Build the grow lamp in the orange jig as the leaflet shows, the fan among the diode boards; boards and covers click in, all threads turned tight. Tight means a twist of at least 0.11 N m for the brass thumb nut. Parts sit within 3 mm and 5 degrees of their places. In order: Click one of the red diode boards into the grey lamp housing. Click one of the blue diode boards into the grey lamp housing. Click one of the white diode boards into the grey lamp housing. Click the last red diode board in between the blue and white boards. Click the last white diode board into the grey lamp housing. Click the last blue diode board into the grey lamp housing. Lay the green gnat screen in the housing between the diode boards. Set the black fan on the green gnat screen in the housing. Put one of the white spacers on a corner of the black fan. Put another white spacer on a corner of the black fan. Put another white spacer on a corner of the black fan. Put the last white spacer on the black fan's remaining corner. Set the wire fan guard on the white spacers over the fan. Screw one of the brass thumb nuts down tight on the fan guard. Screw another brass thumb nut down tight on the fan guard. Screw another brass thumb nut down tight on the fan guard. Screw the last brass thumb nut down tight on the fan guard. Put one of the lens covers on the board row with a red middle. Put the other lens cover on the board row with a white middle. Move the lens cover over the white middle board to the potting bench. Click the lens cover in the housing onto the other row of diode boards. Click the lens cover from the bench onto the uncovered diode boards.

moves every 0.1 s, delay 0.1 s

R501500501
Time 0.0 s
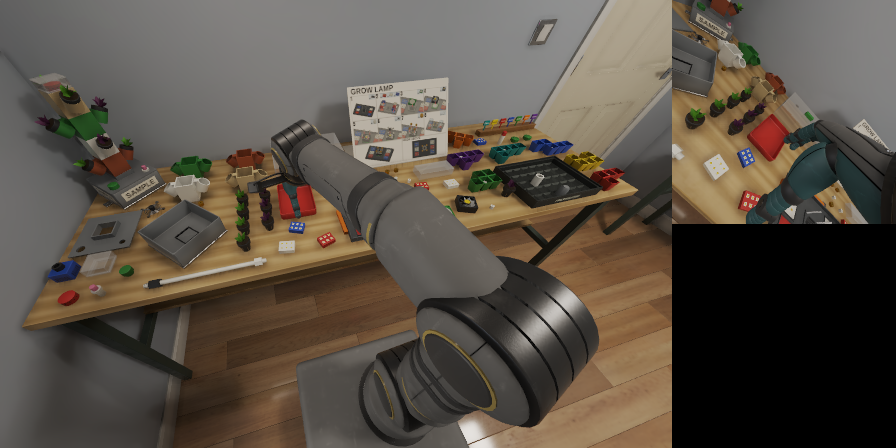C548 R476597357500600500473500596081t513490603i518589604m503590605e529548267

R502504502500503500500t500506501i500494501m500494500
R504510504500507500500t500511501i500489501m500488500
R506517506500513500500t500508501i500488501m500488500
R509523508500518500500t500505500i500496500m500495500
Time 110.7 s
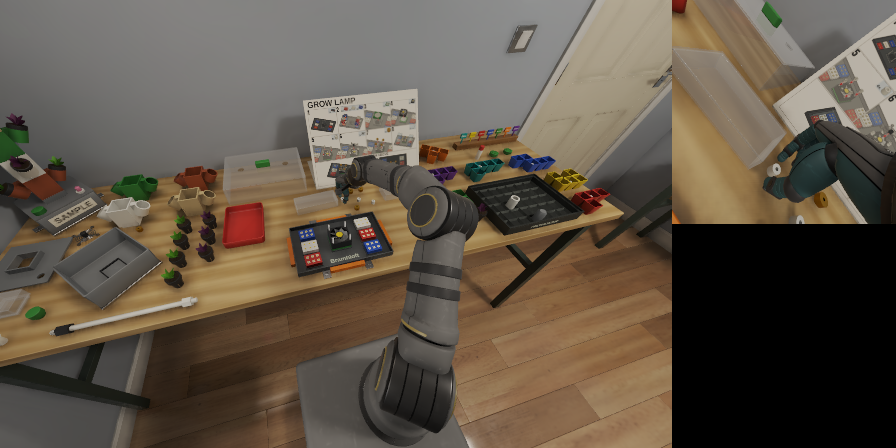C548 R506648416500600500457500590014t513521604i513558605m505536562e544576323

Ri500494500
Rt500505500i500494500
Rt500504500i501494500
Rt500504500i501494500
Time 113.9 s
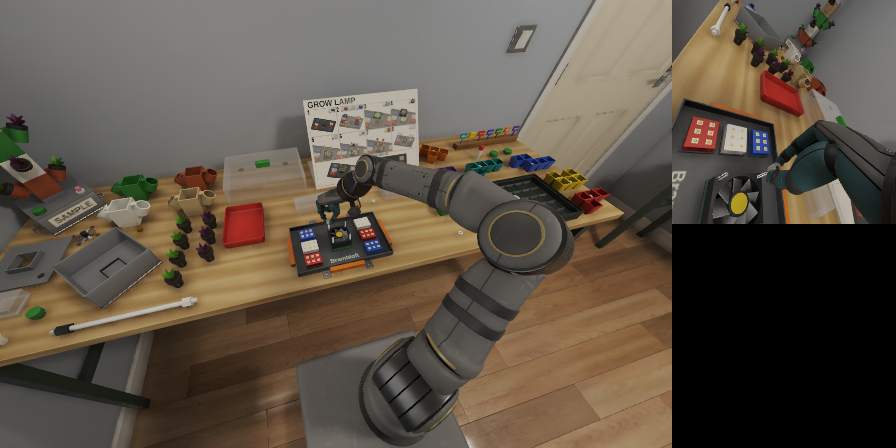C548 R495630373500600499409500541002t513529605i513548606m505538553e561564301

hold
R501503500
R501505500
R501506500
R500505501
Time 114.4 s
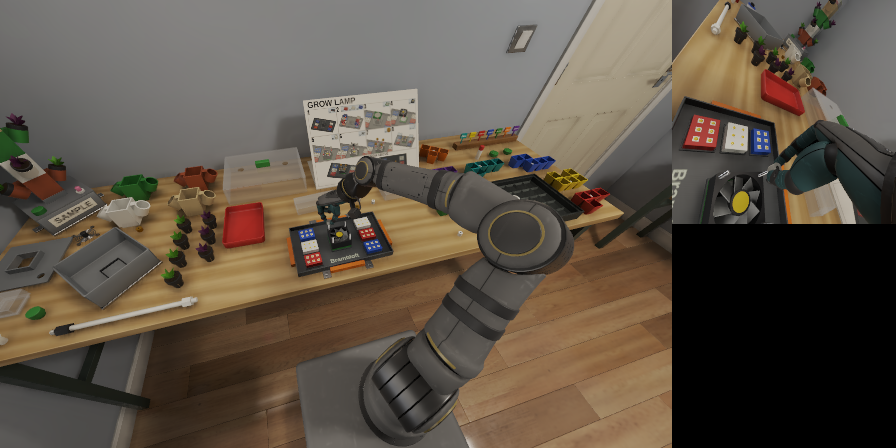C548 R495631373500600499409500541002t513529605i513548606m505538553e561564302

R500504501
R500504501
R500502500
hold
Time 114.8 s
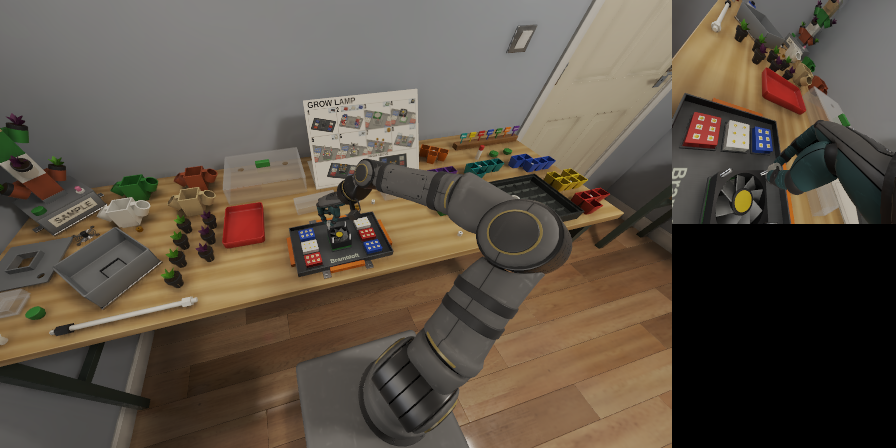C548 R495633373500600499409500541002t513529605i513548606m505538553e561564302

hold
R500506500
R500512500
R500514501
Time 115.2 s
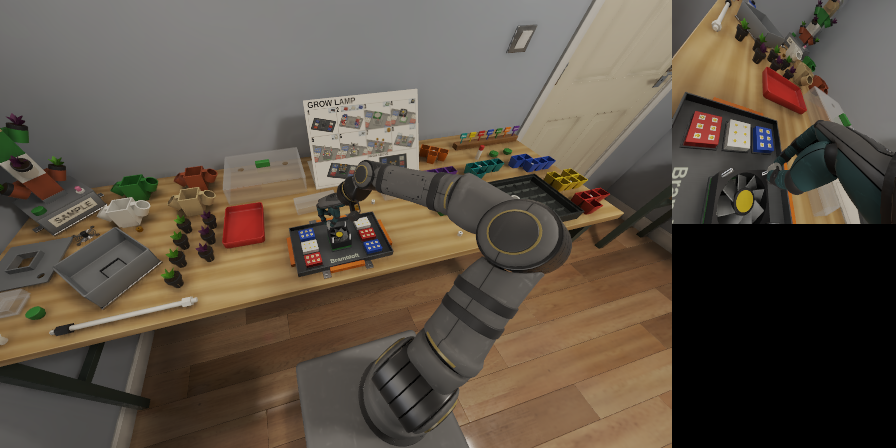C548 R495635373500600499409500541002t513529605i513548606m505538553e561565303

R500511501
hold
hold
hold
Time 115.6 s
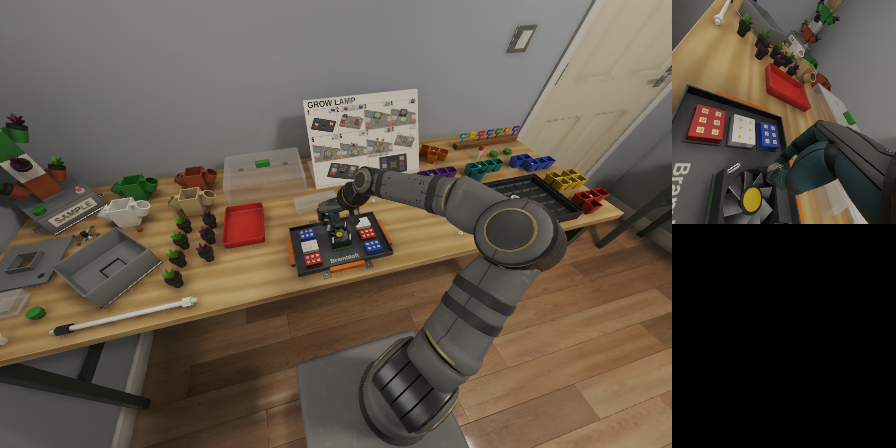C548 R495638373500600499409500541002t513529605i513548606m505538553e561566304

R501501500t501506498i501494498
Rt500502499i500498499
Rt500499500i500501500
R500497501t500499500i500501500
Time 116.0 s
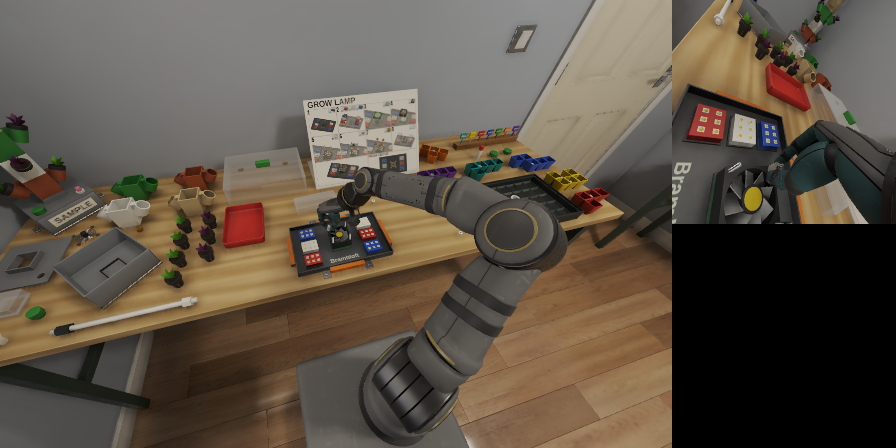C548 R495638373500600499409500541002t513528605i513549606m505538553e561566304

R501484502t500498500i500502500
R503470505501501500500t500497500i500502500
R510462516501504500500t500494500i499506500m500500501
R517462530500507500500t500494500i500508500m500501503
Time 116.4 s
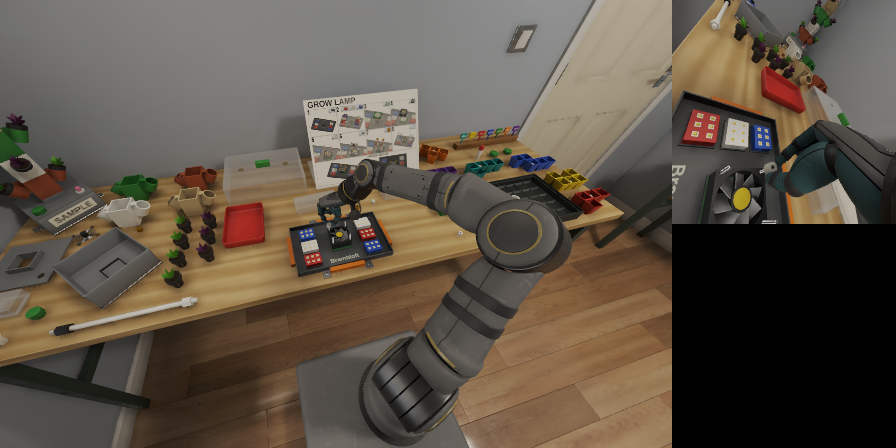C548 R496629375500600500409500542007t513525605i513552606m505538553e561564302

R525474543500510500500m500499505
R530487551500512500500i500503500m500499503
R533497555500513500500m500499505
R533499556500514500500m500500504
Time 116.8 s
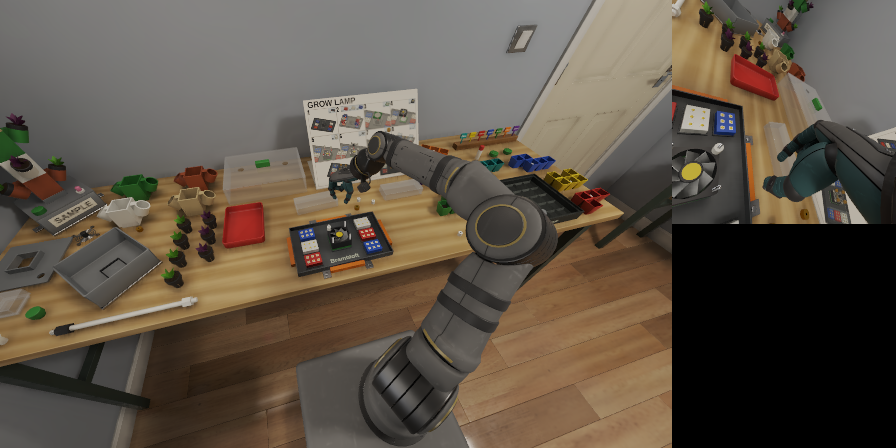C548 R506622392500600499416500555014t513521605i513558606m505537558e559567308

R533501556501513499500m500500504
R532503554501513499500
R527509544501510499500
R519512533501508500500m500500501
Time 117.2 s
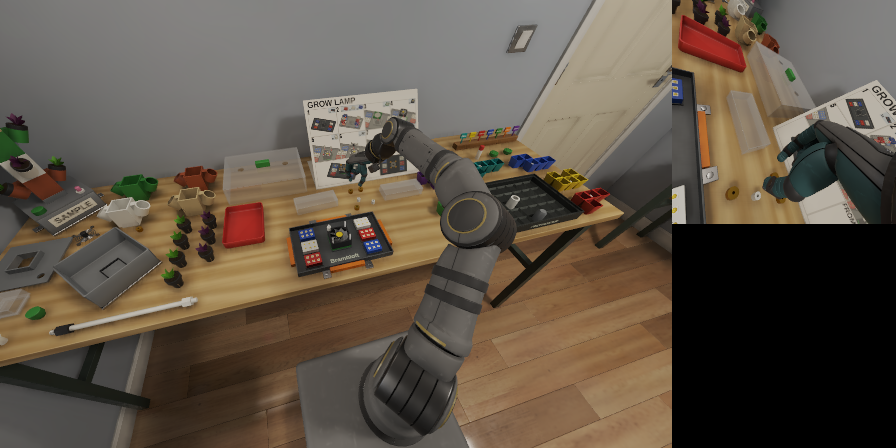C548 R518624411500600499426500567014t513521605i513558606m505537562e555577319

R510510518
R504505508
hold
hold
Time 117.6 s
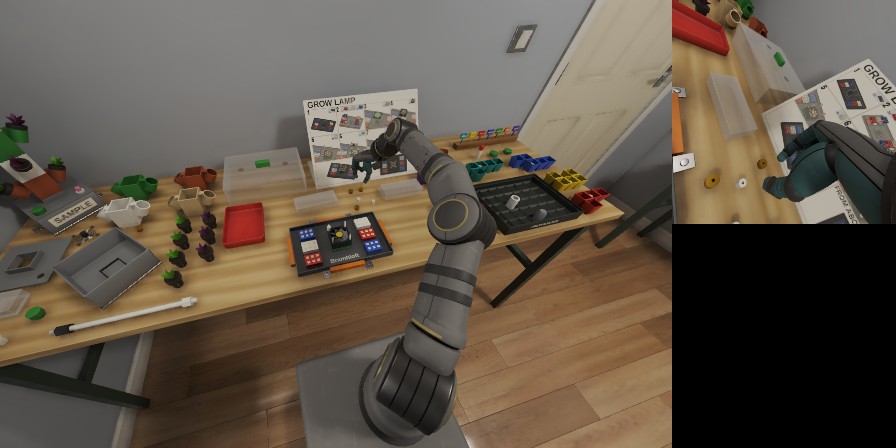C548 R520626416500600500428500570014t513521605i513558606m505537562e554580322

hold
R500510500
R500522500
R500536500
R500541500
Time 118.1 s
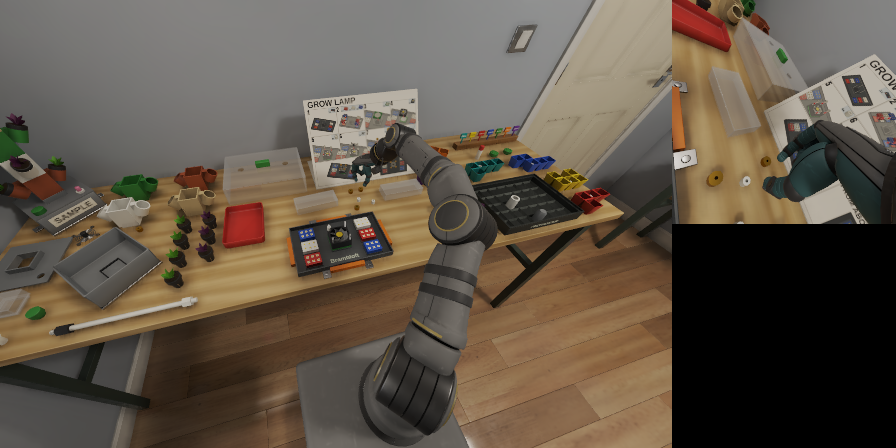C548 R520633416500600500428500570014t513521605i513558606m505537562e555582323

R500539500
R500532500
R500523500
R500516500
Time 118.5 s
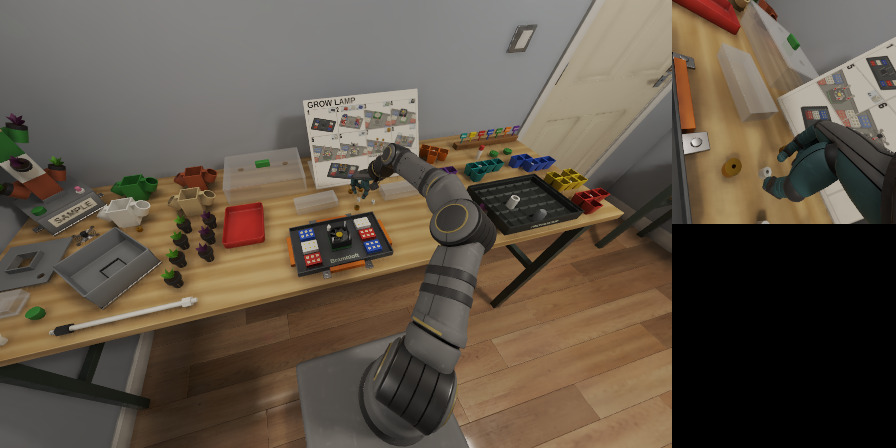C548 R520646416500600500428500570014t513521605i513558606m505537562e557585324

R501509500
hold
hold
hold
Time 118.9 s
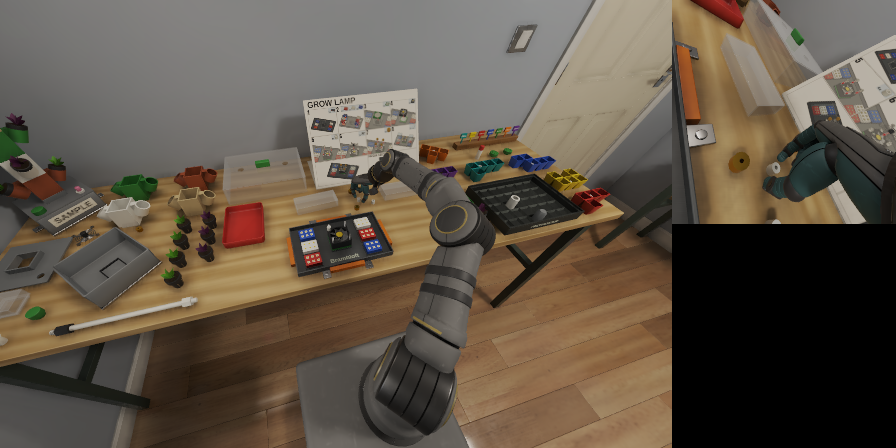C548 R521648416500600500428500570014t513521605i513558606m505537562e557586324

R499500500t500503500i500496500
R499501499t500505500i500493500
Rt500505500e502501500
Rt500505500i501493500
Rt500505500i501493500
Rt500505500i501493500
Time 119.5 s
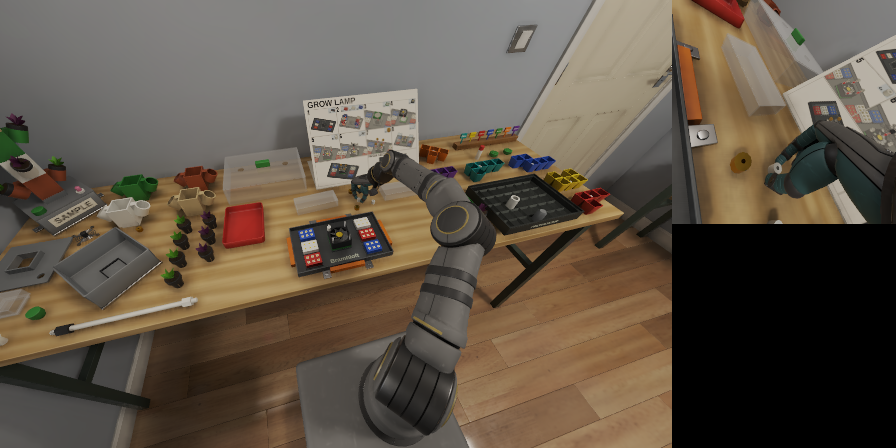C548 R520649416500600500428500570005t513526605i513550606m505537562e557587324

Rt500501499i500495499
Rt500505498i501493497m500500499
Rt500508497i501491496m500500497
Rt501510497i501494497
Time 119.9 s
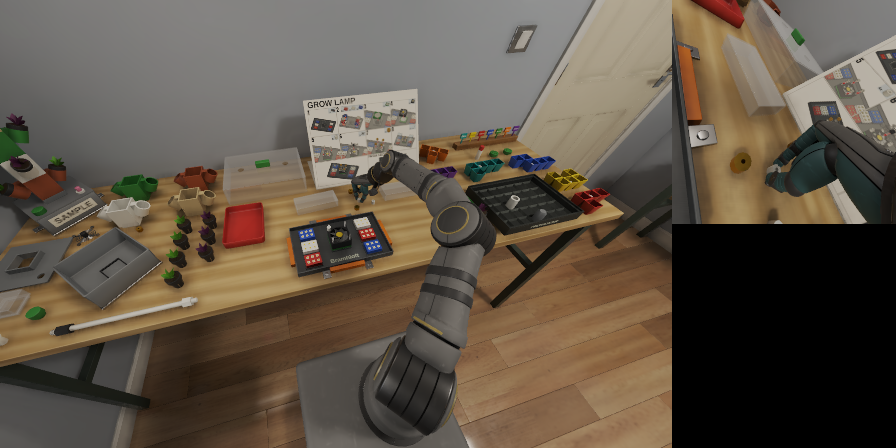C548 R520648416500600500428500570003t513525605i514545606m505537562e557587324

Rt501509498i501496498m500500497
R500497500i501496498m500500497
R500486500i501496498
R500472500
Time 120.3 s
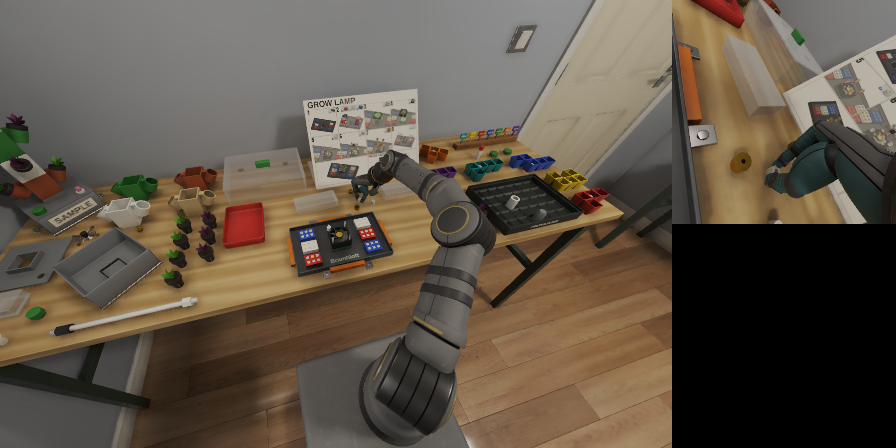C548 R520648415500600500428500570003t513525605i514545606m505537558e557586324

R499457498i500496498m500500497
R497449493499499500500
R493448482500495500500
R489455469500492500500
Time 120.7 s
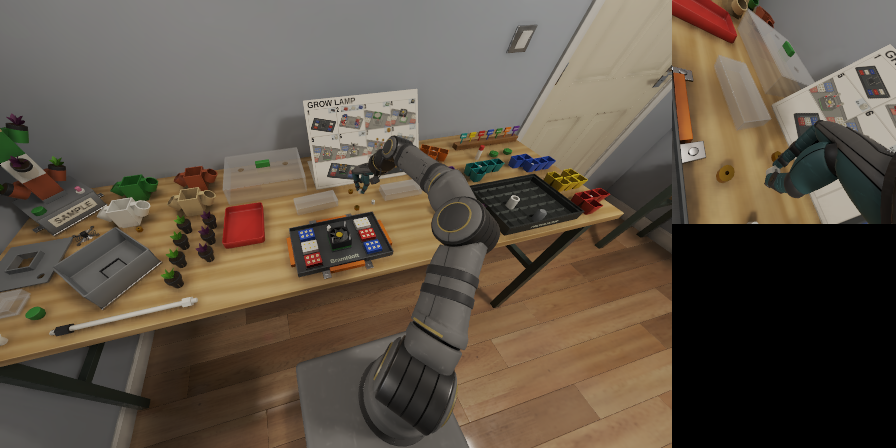C548 R520633414500600500428500569003t513525605i514545606m506537555e556579321

R485470457500489500500i501496498m500501498e512473471
R482483449499487500500e515476468
R480493445499486500500
R479498444499485500500
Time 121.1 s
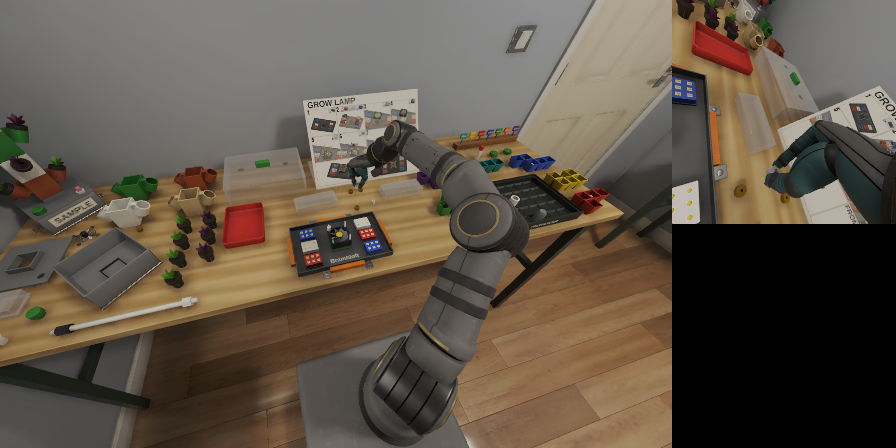C548 R515622401500600501420500560004t513525605i514545606m506538553e559571312

R480505446499486500500
R482511451499487501500i500497498
R488518465499491501500i500497498
R493522481i500497498
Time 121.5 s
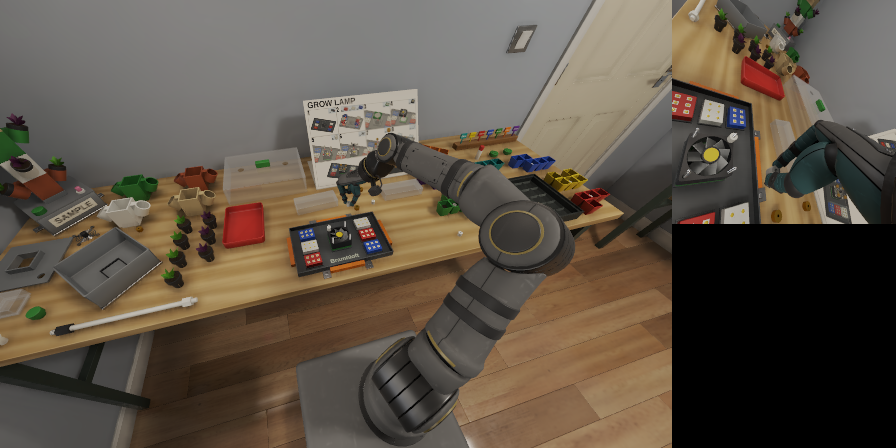C548 R507624380500600500410500544004t513525605i514545606m506538553e563564300

R497518493500498500500i501497498
R499510499
hold
hold
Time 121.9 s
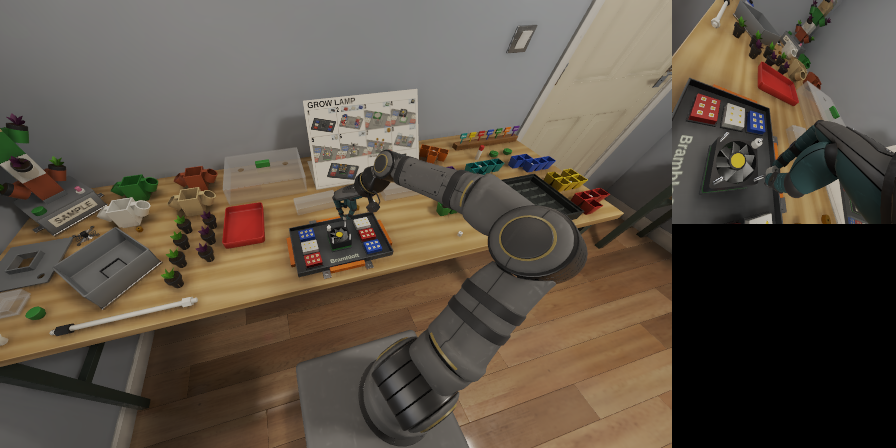C548 R506630376500600500409500541004t513525605i514545606m506538553e564565300

R500500500
hold
hold
R500503500
R501506500
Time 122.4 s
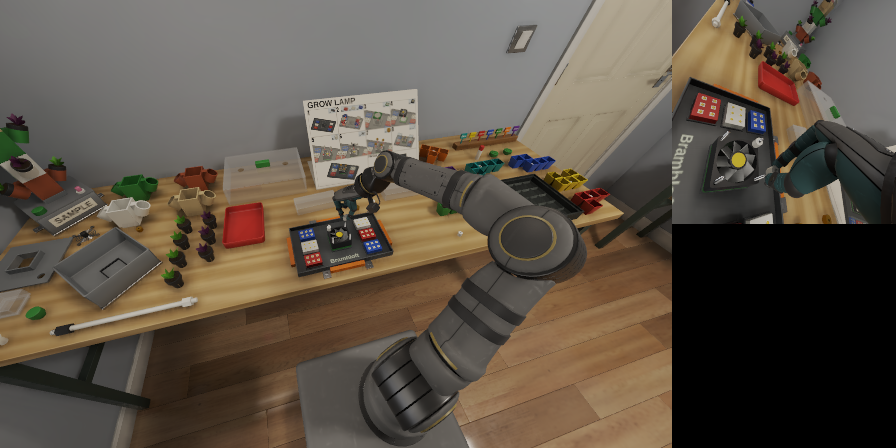C548 R506630376500600500409500541004t513525605i514545606m506538553e564565300

R501507500t502510498i500497498
R500505500
R500504500
R500504500
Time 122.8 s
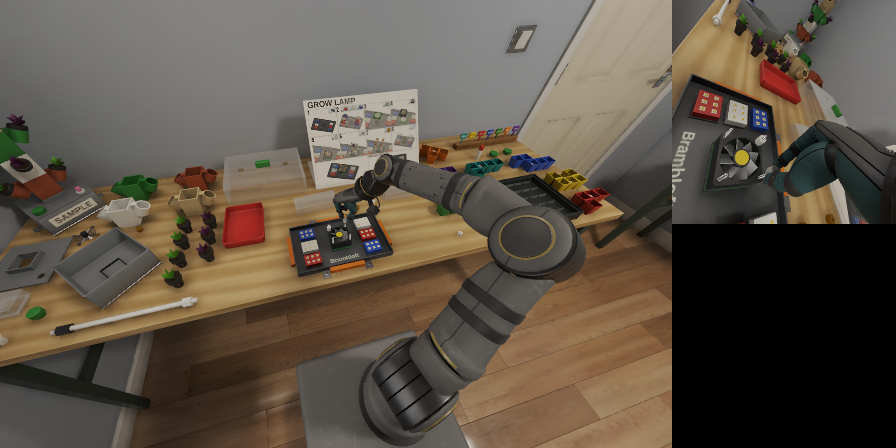C548 R506632376500600500409500541003t514525605i514545606m506538553e565566300

hold
hold
hold
R500506500
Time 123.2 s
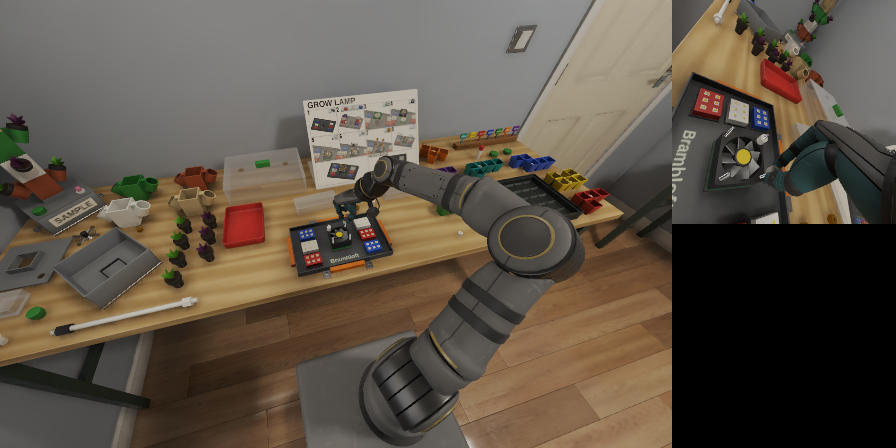C548 R506633376500600500409500541003t514526605i514545606m506538553e565566300

R500512501
R500514501
R500511501500501501500t500509497i501497498
R500506500i501497498
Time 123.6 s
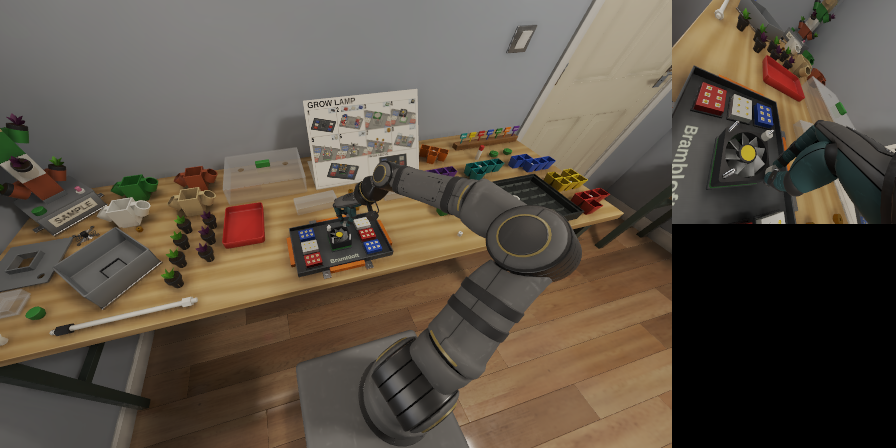C548 R506637376500600500409500541003t514526605i514545606m506538553e565567302

Rt499509497i501497498
Ri500497498
Ri500496497
hold
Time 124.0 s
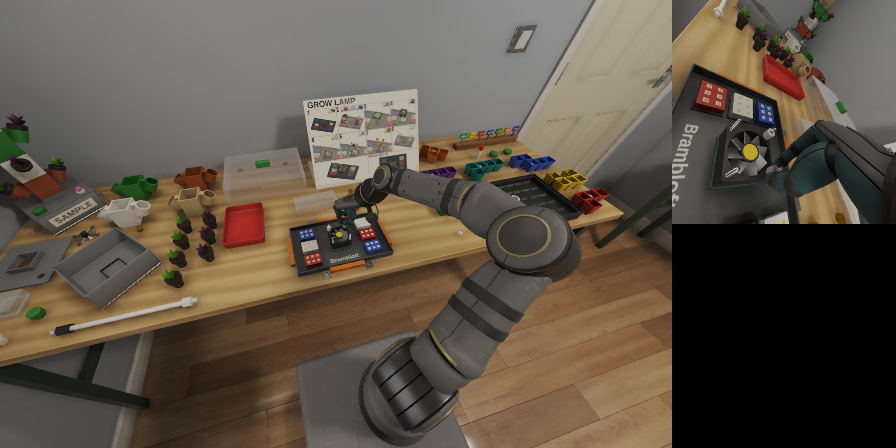C548 R506638376499600500409499542003t514526605i514545606m506538553e566567302

hold
hold
hold
R499500501
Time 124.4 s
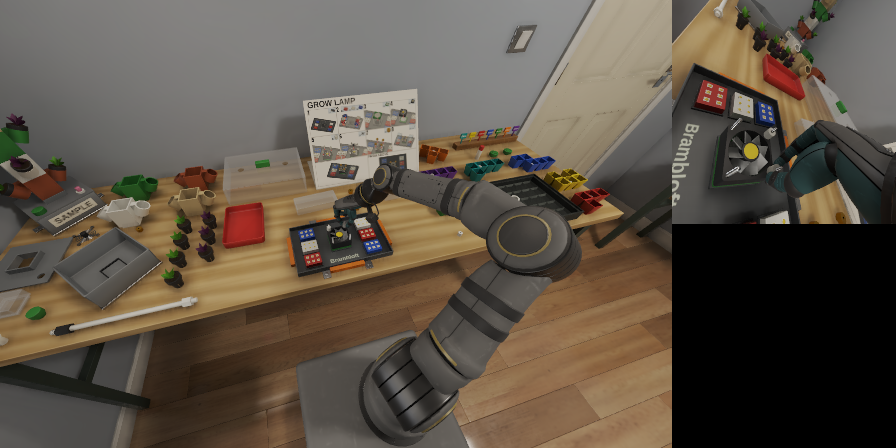C548 R506638376499600500409499542003t513527604i514547605m506538553e566568302

hold
hold
hold
Rt500504499i500497499
R499501500t501500500i500499500
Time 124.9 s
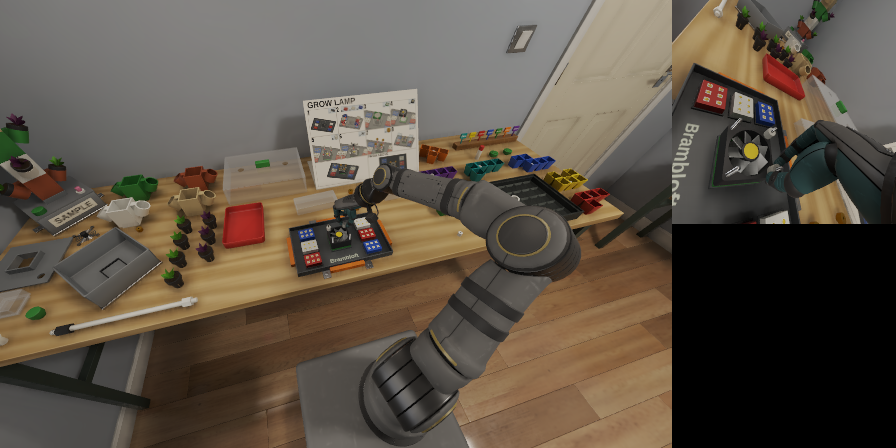C548 R506638376499600500409499542003t513527604i514547605m506538553e566568302

Rt500499500i500501500
R500498501t500498500i500502500
R501486502t500498500i500503500
R503473504t500498500i500503500
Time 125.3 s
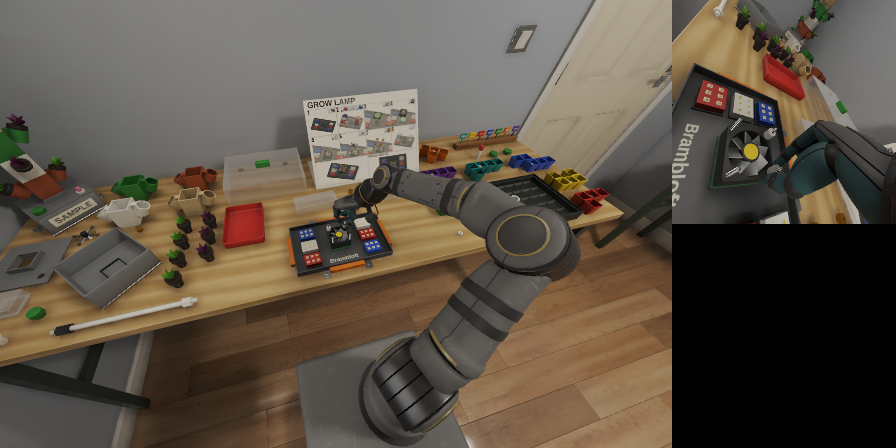C548 R506637376499600500409499542007t513524605i514548605m506538553e565567302

R509463513500503500500t500494500i499509500m500499503
R517462524500506500500t499496500
R526472536500510500500t499498500i499507500m500499506
R532485544499512500500m500500503
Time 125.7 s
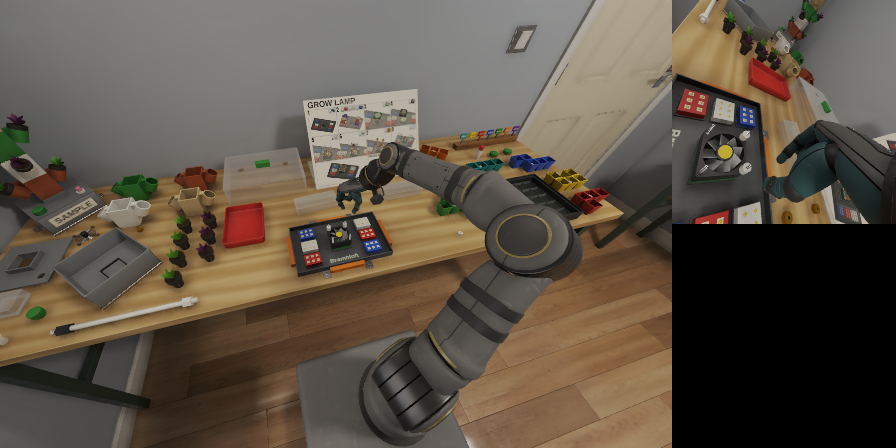C548 R511624384499600500412499548014t513520605i513557605m506537556e564566302

R535495548500513500500
R535499549500513499500m500500502
R535501548500513499500
R534504547500512499500
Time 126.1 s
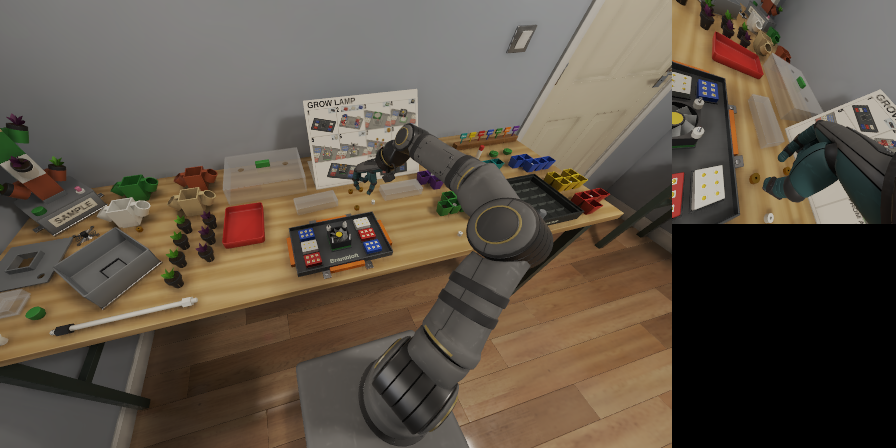C548 R524623401500600499421500561015t513520605i513558605m506537559e562572311

R528509539501510500500m500500502
R520513528501507499500
R511510515501504499500m500500502
R505505507
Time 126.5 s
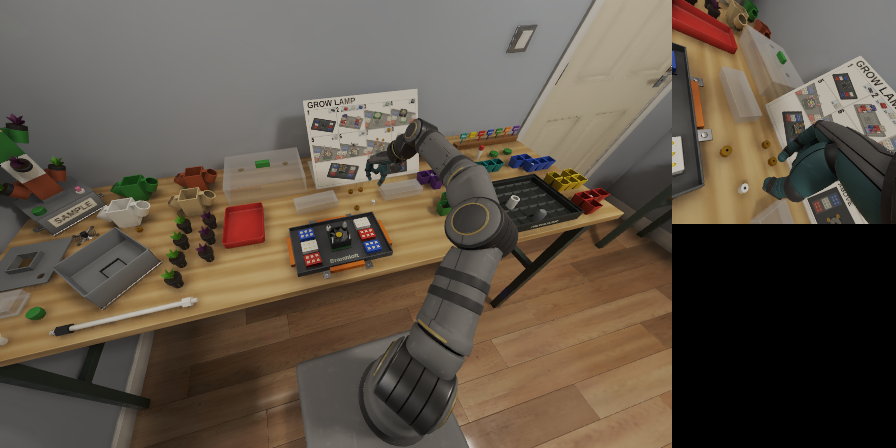C548 R532626413500600499427500569015t512520605i513558605m506536561e559580319

R501501502500501500500
hold
hold
R500510499
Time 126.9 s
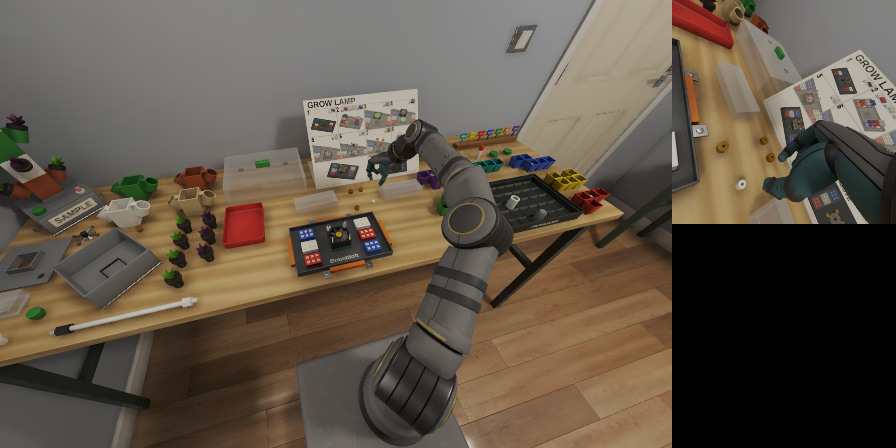C548 R532627413500600499428500569015t512520605i513558605m506536562e559580319

R501522499501500500500
R501535499e511510500
R501540499
R500538499
